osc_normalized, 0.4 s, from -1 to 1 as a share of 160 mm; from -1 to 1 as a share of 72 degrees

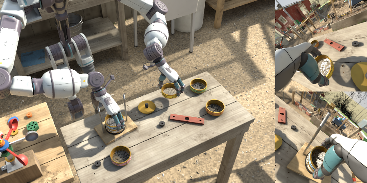R 621 -48 861, 0 0 -100, 100 0 0, 100, tips 22 -2 153, 33 118 155, 8 118 154. L 611 335 859, 1 1 -100, -89 -45 -1, 94, tips 22 -2 154, 33 -116 155, 9 -117 154. Base. Camera 1568 -449 2088, -61 36 -71, 55 83 -5

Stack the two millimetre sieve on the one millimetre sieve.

[-0.003, -0.001, 0.139, 0.000, 0.000, 0.000, -0.98, -0.001, -0.068, -0.004, 0.001, 0.054, -0.001, 0.006, 0.079, 0.000, 0.028, -0.402, 0.418, -0.002, 0.001, -0.069, -0.34, 0.000, 0.000, 0.000, 0.000, 0.000, 0.000, 0.000, 0.000, 0.000, 0.000, 0.000, 0.000]
